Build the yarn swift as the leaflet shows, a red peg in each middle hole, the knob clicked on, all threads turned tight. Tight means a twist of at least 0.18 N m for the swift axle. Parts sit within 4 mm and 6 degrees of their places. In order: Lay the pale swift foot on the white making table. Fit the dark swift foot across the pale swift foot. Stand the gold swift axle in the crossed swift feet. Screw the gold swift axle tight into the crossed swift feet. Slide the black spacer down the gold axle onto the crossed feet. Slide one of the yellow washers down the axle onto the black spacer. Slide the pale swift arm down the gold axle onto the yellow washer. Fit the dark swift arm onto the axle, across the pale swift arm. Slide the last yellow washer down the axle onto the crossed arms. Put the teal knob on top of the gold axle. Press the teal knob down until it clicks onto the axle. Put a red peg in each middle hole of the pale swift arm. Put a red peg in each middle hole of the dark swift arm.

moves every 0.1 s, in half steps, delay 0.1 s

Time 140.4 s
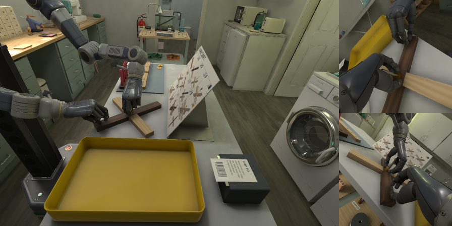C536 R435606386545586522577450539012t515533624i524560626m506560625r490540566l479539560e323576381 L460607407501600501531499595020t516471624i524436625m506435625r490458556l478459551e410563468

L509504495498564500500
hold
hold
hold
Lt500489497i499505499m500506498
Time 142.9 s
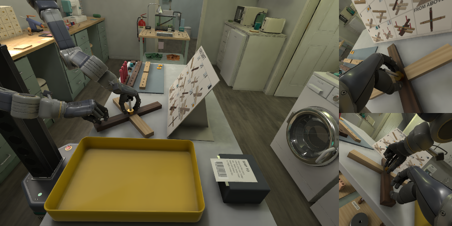C536 R435606386545586522577450539011t515534624i524560626m506560625r490540566l479539560e323576381 L460607407500600500438500421033t515477624i524429625m507430625r490460566l479461560e395565445

L509504493500476500500t500495500m500505500
Lt500495500i500504500m500505500
Lt500495500i500504500m500505500
L506506497t500501500m499500500
L506506497500506500500i500504500
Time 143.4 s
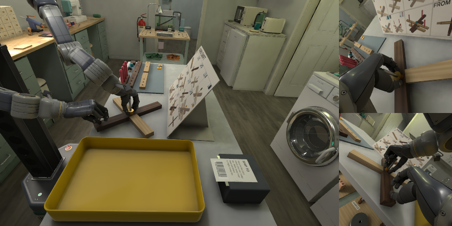C536 R435606386545586522577450539011t515534624i524560626m506560625r490540566l479539560e323576381 L460607407500600500447500415023t515473625i524434625m507435626r490460566l479461560e397561442

L506506499500540500500t500491498i499502500m500505499r500500499l500500499
L506506499500580500500t501483495i499506498m500509497r500500497l500500497
L502506500500602500500t501481495i499506498m500510497l501500497
Rt500490502 L502504502500606500500t501480494i499507498m500510496r500500497
L504504502500606500500t500479493i499508497m500511495r500500497l501499497
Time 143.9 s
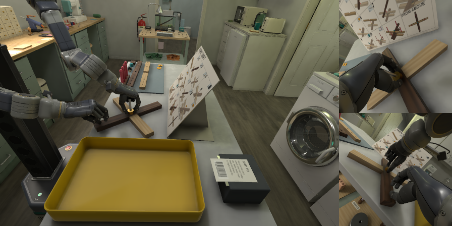C536 R435606386545586522577450539011t515534624i524560626m506560625r490540566l479539560e323576381 L460607406500600500405500469020t517471624i524436625m506435626r490460563l479461557e389575457

L504504500500606500500t499478493r500500497
L504504500500606500500r500500497l500500498
L506504499500606500500t499479493r500500497l500500498
L506504499498606500500
L506504499498604500500
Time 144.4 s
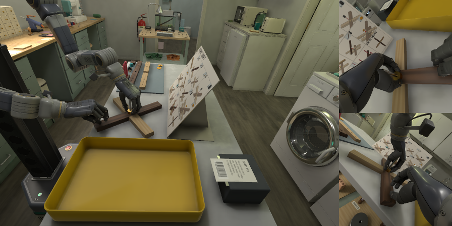C536 R435606386545586522577450539011t515534624i524560626m506560625r490540566l479539560e323576381 L460607407500600501422499562020t517471624i524436625m507435625r490460559l479460553e387579471

L506504497498604500500m499512495r500499498l500499498
L506504497498606500500
L508504497500606500500
L508504497500606500500t499479493r499498499l500499499
L510504497500606500500
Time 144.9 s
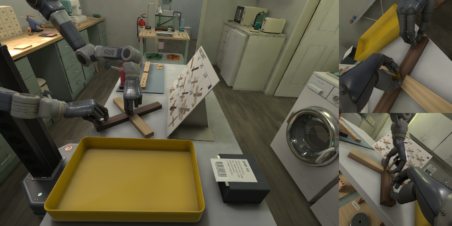C536 R435606386545586522577450539011t515534624i524560626m506560625r490540566l479539560e323576381 L460607407501600501507499600019t516471624i524436624m506435625r490459556l478459551e405569471

L511506495500602500500
L511504495498572500500
L511504495498532502500
Lt498481494i499506499m500510496r500499500
L510504497t498479493i499507499m500511496
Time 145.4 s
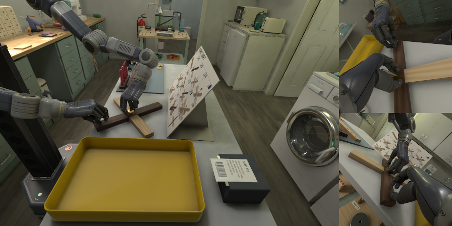C536 R435606386545586522577450539011t515534624i524560626m506560625r490540566l479539560e323576381 L460607407500600500556500583020t516471624i524436625m506435625r490458556l478458551e417553463

Lt498481494
Lt499491498i499503499m500505498
L510504497500498500500t501500500i500500499m500500499r500501500
Lt501502500i500498500m500499500
L510504497500498500500t501502500i500497500m500497500
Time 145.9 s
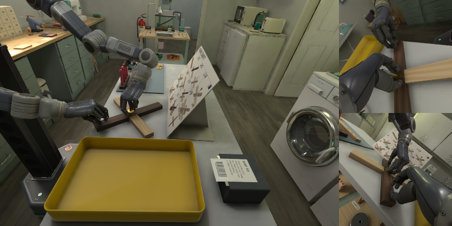C536 R435606386545586522577450539011t515534624i524560626m506560625r490540566l479539560e323576381 L460607406501600499555500583023t516473625i524435625m506434625r490458556l478458551e417554464

L510504499500472502500t500503500i500496500m500496500
L506504499500434502500t500504500i500496500m500495500r500501502l500500502
L504506502500408500500t499504499i500496500r500501506l500501503
L504504502500398500500t499502500l501502506
L506502499500394500500l500501503e397576518
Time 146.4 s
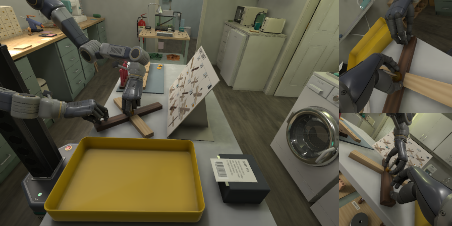C536 R435606386545586522577450539011t515534624i524560626m506560625r490540566l479539560e323576381 L460607407500600500497500600034t516478624i524430625m506429626r490459561l478460554e403570471

L506502497500394500500r500500502l501502503
L504502498500394500500r500500502l501501503
L504502498500394500500r500500502
L506502497500394500500m501500500r500500502l500500502
L506502497500394500500r500500502
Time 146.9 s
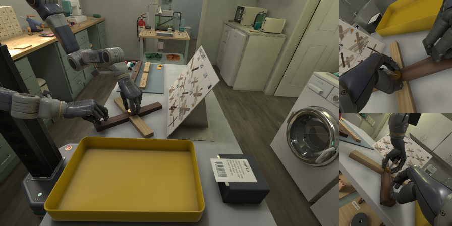C536 R435606386545586522577450539011t515534624i524560626m506560625r490540566l479539560e323576381 L460607407499600500415499552034t515478625i524429625m506429626r490459564l479461558e386579470

L506502497502394500500l500500501
L506502497502394500500
L506502497502394500500
L506502497502394500500
L505502495502394500500
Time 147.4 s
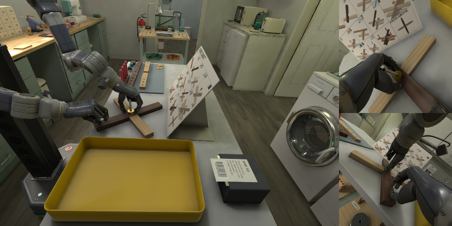C536 R435606386545586522577450539011t515534624i524560626m506560625r490540566l479539560e323576381 L460607407500600499410499457034t515478625i524429625m507429626r490459566l479461559e390573455

Rt501491502 L505502495502394502500
L505502495502418502500t500493500i500504501m500506500
L507504493502460500500
L507506495t500494499i500505500m500506499
Lt500499500i500507500m500506500
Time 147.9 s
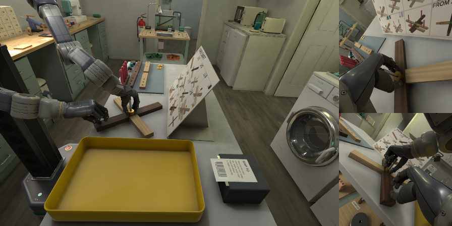C536 R435606386545586522577450539011t515534624i524560626m506560625r490540566l479539560e323576381 L461607406500600500448500415024t515473625i524433626m507434626r490459566l479461559e397560441

Rt500490502 Li500506500m500501500
Lt500495499i499502499m499502499
L506506497500526500500t501486496i499504498m499505497r500500498l500499498
L506506497498566500500t502482495i499506498m499507497r500500497l501500497
L504504500498596500500t501484495i499507498l501500497
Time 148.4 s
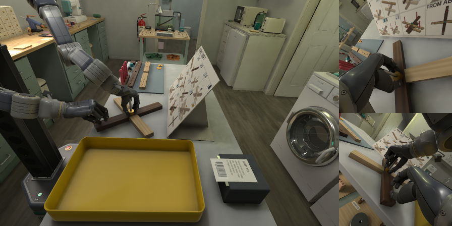C536 R435606386545586522577450539011t515534624i524560626m506560625r490540566l479539560e323576381 L461607406500600500430500429020t515471624i524436625m506436625r490459564l479461558e394566446

L504504502500606500500t501483495i499508498m500508497r500500497l501499497
L504504500500606500500t501484495r500500497l501500498
L504504500500606500500t501482494i498509497m500509497l500500498
L504504500500606500500t501480494i498510497m500510497r500500497l500500498
L504504500500606500500t501479493m500510496l500500498
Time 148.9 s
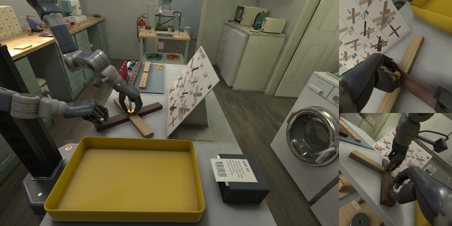C536 R435606386545586522577450539011t515534624i524560626m506560625r490540566l479539560e323576381 L461607406499600500402499520020t516471624i524436625m506436625r490459560l479461554e386579466

L504504500500606500500r500499497l500499498
L504504500500604500500
L504504500500604500500
L504504500500606500500t500479493r499499499l500499499
L506504497498606500500
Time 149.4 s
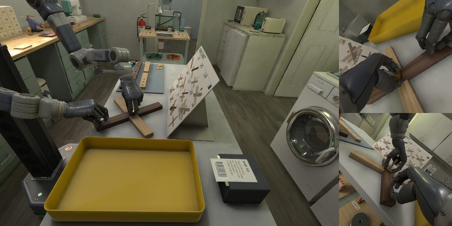C536 R435606386545586522577450539011t515534624i524560626m506560625r490540566l479539560e323576381 L461607406500600501461499592020t516471624i524436625m506436625r490458557l479459552e395576471

Rt501489502 L506504497498608500500
L506504497500606500500i498510497r500499499
L510506497500602500500
L511506495500586500500
L511504495498548500500
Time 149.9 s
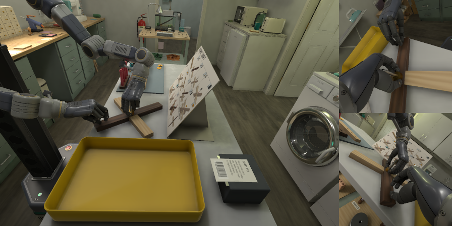C536 R435606386545586522577450539012t515533624i524560626m506560625r490540566l479539560e323576381 L461607406500600500550500587020t515471624i524436625m506436625r490457556l478459551e416555464

hold
Rt500490502 L510504499500502500500t499483495i499508498m501508497l500499500
Lt499485496i499507498m501507498
Lt499490497i499505498m500505498
L510504497t500497499i499501499m499502499l500501500
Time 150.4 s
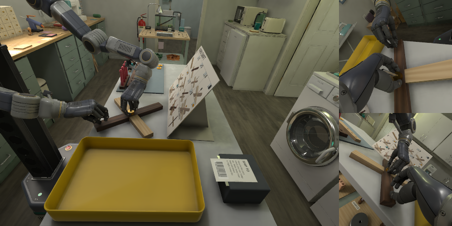C536 R435606386545586522577450539011t515534624i524560626m506560625r490540566l479539560e323576381 L461607406501600500556500583020t515472624i524436625m506435626r490457556l478458551e417553463

L510504497500498500500t501501500i500499500m499499500
Lt501502500i500497500m500498500
L510504499500488502500t501502500i500496501m500497500
L508506499500452502500t500504500i500494500m500495500r500501501l501500501
L506506501500420502500r500502504l501501504
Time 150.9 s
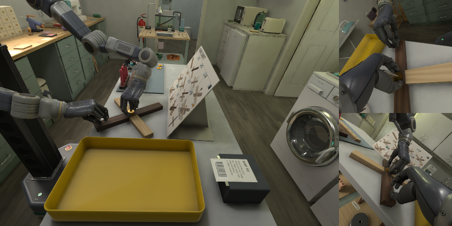C536 R435606386545586522577450539011t515534624i524560626m506560625r490540566l479539560e323576381 L461607406500600500542500591029t515476624i524431626m506432625r490457556l478459551e414558466

L502506502500402502500r500501503l501501503
L504502500500396500500m501499500r500501506l501501505
L504502498500394500500r500501505
Rt501490502 L506502497500394500500r500501505l500501504
L506502497500394500500r500500502l500500502
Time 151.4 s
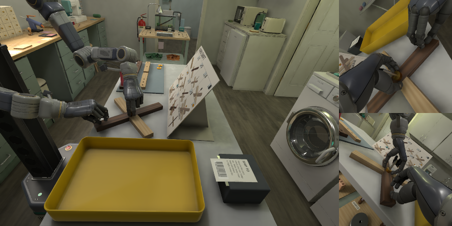C536 R435606386545586522577450539011t515534624i524560626m506560625r490540566l479539560e323576381 L460607406499600500450499586034t515478625i524429625m506429626r490460564l479461558e393577472

L506502499500394500500r500500502l500500502
L506502499500394500500
L506502497500394498500
L504504496502394500500
L506504497502394500500
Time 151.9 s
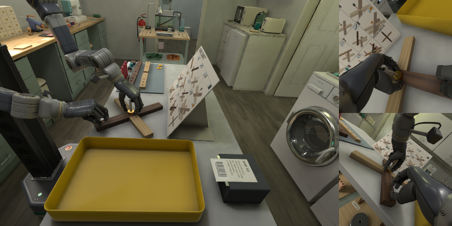C536 R435606386545586522577450539011t515534624i524560626m506560625r490540566l479539560e323576381 L460607406499600499400500506034t515478625i524429625m507429626r490460566l479461560e387578465

L506502497502394500500
L506502497502394502500
L505502495502394502500
L505502495502400500500t500495500i500504500m500505500
L505502493502438500500t500494500i500505500m500506500
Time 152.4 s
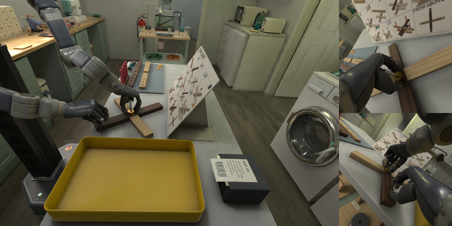C536 R435606386545586522577450539011t515534624i524560626m506560625r490540566l479539560e323576381 L461607406500600500439500421032t515477625i524429625m507430626r490460566l479461560e396563443

L507504493i500505500m500506500
Lt500495500i500505500m500506500
L506506497t500500499i500505500m500501500
Li500505500m500500499
L506506497500508500500t501487497i499505499m499507497r500500499l500500499
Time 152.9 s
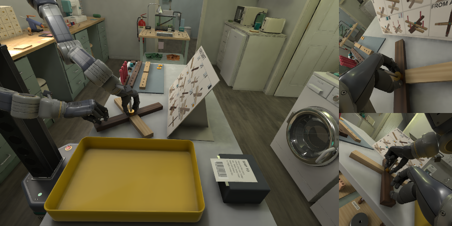C536 R435606386545586522577450539011t515534624i524560626m506560625r490540566l479539560e323576381 L461607406500600500447500415023t515474624i524436626m507435626r490460566l479461560e398559441

L506506497498544500500t502476493i498509497m499513495r500500497l500500497
L506504497498584500500t502474492i498511496m499514495l501500497
L504504500500604500500r500500497
L504504500500608500500t502473490i498512495m500514494r500500497l501499498
L502504500500608500500t501476492i498511496m500513495l501499498
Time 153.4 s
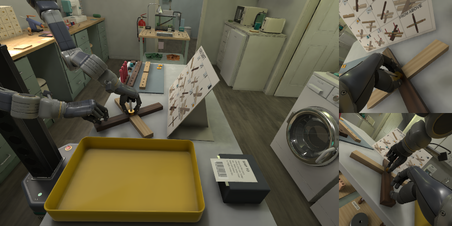C536 R435606386545586522577450539011t515534624i524560626m506560625r490540566l479539560e323576381 L461607405500600500404499471019t516471624i524437625m505436625r490460562l479460556e390574457

L504504500500600500500t502473490i498512496m500514494r500500497l500500498
L504504500500564498500t501476492i498511497m500513495l500500498
Lt501473490i498512496m500514494r500499497l500500498
Lt501475491m500513494l500499498
Lt500478492i498510496m500512495r500499498l500499498
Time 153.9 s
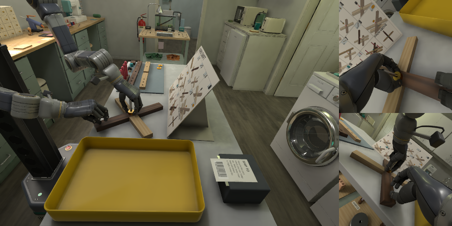C536 R435606386545586522577450539011t515534624i524560626m506560625r490540566l479539560e323576381 L461607405500600500402500519019t516471624i524436625m506436626r490459558l479460553e387579466

hold
Lr499499499l500499499
hold
L506506499
Li499510497r500499499
hold
Lt500474491i499511496m500513494r500499499
Lt501472490i498513496m500515494
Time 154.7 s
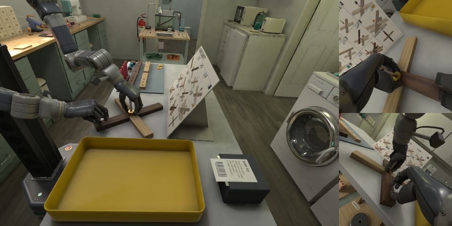C536 R435606386545586522577450539011t515534624i524560626m506560625r490540566l479539560e323576381 L461607405500600500402500519019t515471624i524437625m506436625r490457556l478458551e387578466

L504506500500514500500t501469487i498514495m499516493
L504506500500536500500m499516493
L504506500500550500500
L504506502500556500500t501472490i497512496m500515494
L504504500500544500500t501469488i497514495m500516493
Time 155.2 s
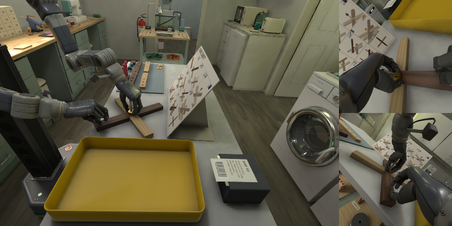C536 R435606386545586522577450539011t515534624i524560626m506560625r490540566l479539560e323576381 L461607406500600500413500550019t516471624i524437625m506436625r490457556l478458551e387579469

L504504500500522500500
hold
hold
L504506500500526502500
L504506500500550500500
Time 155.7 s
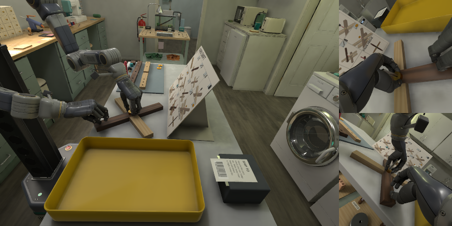C536 R435606386545586522577450539011t515534624i524560626m506560625r490540566l479539560e323576381 L461607406500600500423500563019t516471624i524437625m506436625r490457556l478458551e388579470

L504506500500538500500
hold
hold
L504506500500502500500
hold
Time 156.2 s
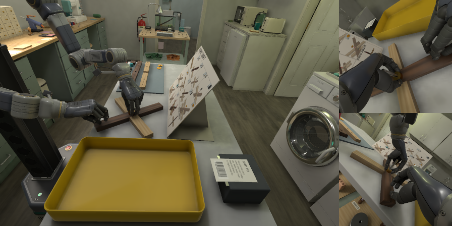C536 R435606386545586522577450539011t515534624i524560626m506560625r490540566l479539560e323576381 L461607406500600500434500575019t516471624i524436625m506436625r490457556l478458551e390578471

hold
L504506500500520500500
L504506500500536500500t499470488
L504506498500528502500
hold
